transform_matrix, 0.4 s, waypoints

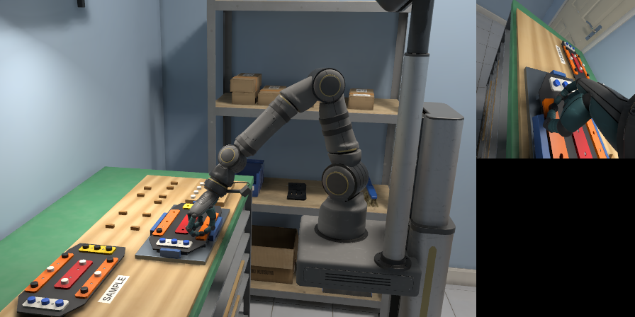R 427 165 42, 0 0 -100, 72 70 0, 7, tips 15 25 90, 15 52 92, 5 37 53. Base. Camera 155 1283 608, 15 -94 -30, -99 -16 1
matrix: -0.696 0.718 -0.001 0.427 0.718 0.696 0.000 0.165 0.001 -0.001 -1.000 0.042; gripper: 0.007; thumb: 0.015 0.025 0.090; index: 0.015 0.052 0.092; middle: 0.005 0.037 0.053
base: 0.000 0.000 0.000

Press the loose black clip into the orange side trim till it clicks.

matrix: -0.696 0.718 -0.001 0.428 0.718 0.696 0.000 0.165 0.000 -0.001 -1.000 0.046; gripper: 0.010; thumb: 0.015 0.023 0.091; index: 0.015 0.054 0.092; middle: 0.005 0.036 0.060
